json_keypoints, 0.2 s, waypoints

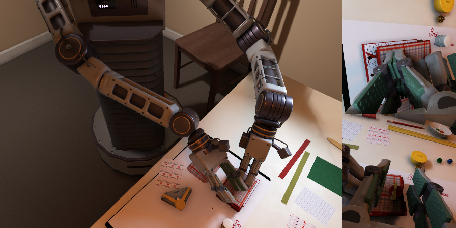R 729 324 63, 68 53 -50, 61 -79 0, 40. L 685 375 47, 43 -24 -87, 77 -41 49, 0. Camera 1013 133 738, -65 4 -76, 7 100 0
{"right": {"points": [647.1, 260.6, 123.6, 711.0, 347.4, 63.1, 747.5, 300.2, 63.3]}, "left": {"points": [633.6, 403.5, 151.8, 693.1, 370.8, 52.4, 677.7, 379.1, 42.5]}}

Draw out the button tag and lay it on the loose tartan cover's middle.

{"right": {"points": [647.5, 260.0, 118.4, 711.3, 346.8, 57.7, 747.8, 299.5, 57.9]}, "left": {"points": [634.1, 404.2, 148.7, 693.1, 371.9, 48.8, 677.5, 380.2, 39.0]}}
